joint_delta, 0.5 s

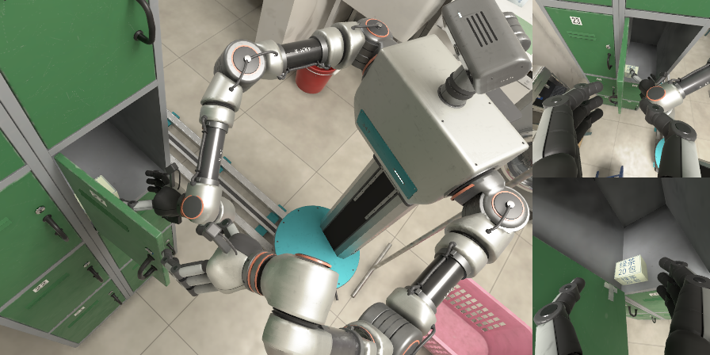R joints 95 6 -114 68 -137 97 56, 740 -184 177, 60 -69 -40, -78 -41 -47, 107, tips 0 -64 144, 23 61 146, 0 61 146, -23 62 146. L joints 79 19 -28 71 -108 91 -114, 703 83 457, 40 -65 -64, -86 -50 -4, 53, tips 0 36 145, 23 -35 147, 0 -35 146, -23 -35 147. Torso joints 823. Base. Camera 782 268 1108, -35 -34 -87, -88 45 18

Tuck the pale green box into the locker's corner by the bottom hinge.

R500500500499500500500501t500500500i500500500m500500500r500499500 L501500500498501500499501t500500500i500500500m500500500r500500500 B500500500
